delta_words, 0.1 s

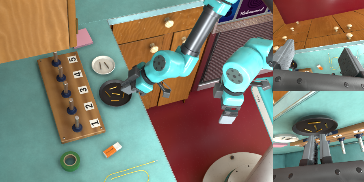R 73 1240 859, -62 79 2, -4 0 -100, 9. L 359 1095 711, 0 100 0, -3 0 -100, 94. Camera 1301, 7 82 56, 100 -8 0

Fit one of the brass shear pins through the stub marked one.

R left 3 down 3 away 1 tipaway 0 open 1
